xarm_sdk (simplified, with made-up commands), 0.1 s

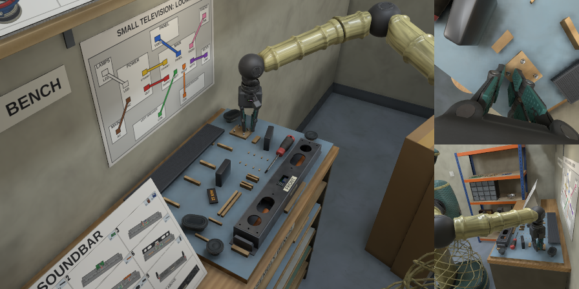R 741 -454 50, 0 1 -100, 99 15 0, 18. Base. Camera 631 727 897, 15 -77 -62, -98 -18 -1
arm.set_servo_cartesian([740.6, -454.0, 49.7, -179.9, -0.6, 98.7])
arm.set_gripper_position(137)
base.move(0.0, 0.0, 0.0)

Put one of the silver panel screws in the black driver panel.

arm.set_servo_cartesian([741.1, -453.9, 49.0, -180.0, -0.6, 98.7])
arm.set_gripper_position(1)
base.move(0.1, 0.0, 0.0)
